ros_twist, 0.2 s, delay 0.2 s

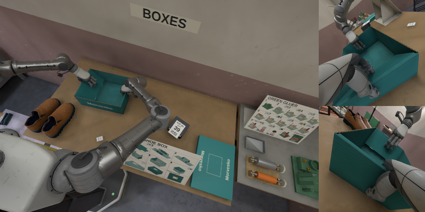R 627 -146 47, 0 0 -100, -3 100 0, 5, tips 16 34 134, 25 55 135, 6 56 134, -11 55 131. L 616 153 100, 1 7 -100, -3 100 7, 49, tips 13 -17 136, 24 -78 135, 7 -86 135, -11 -96 131. Base. Camera 97 -447 1062, 46 3 -89, 23 -97 9

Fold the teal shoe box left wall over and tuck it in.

right_twist: {linear: {x: 0.000, y: 0.000, z: 0.000}, angular: {x: 0.00, y: 0.00, z: 0.00}}
right_gripper: {position: 0.000}
right_thumb: {thumb_x: 0.000, thumb_y: 0.000, thumb_z: 0.000}
right_index: {index_x: 0.000, index_y: 0.000, index_z: 0.000}
right_middle: {middle_x: 0.000, middle_y: 0.000, middle_z: 0.000}
right_ring: {ring_x: 0.000, ring_y: 0.000, ring_z: 0.000}
left_twist: {linear: {x: -0.002, y: -0.004, z: 0.000}, angular: {x: 0.02, y: 0.02, z: -0.02}}
left_gripper: {position: 0.057}
left_thumb: {thumb_x: -0.003, thumb_y: 0.067, thumb_z: 0.008}
left_index: {index_x: 0.005, index_y: -0.040, index_z: 0.003}
left_middle: {middle_x: 0.000, middle_y: -0.020, middle_z: 0.004}
left_ring: {ring_x: 0.000, ring_y: 0.000, ring_z: 0.000}
cmd_vel: {linear: {x: 0.000, y: 0.000}, angular: {z: 0.00}}
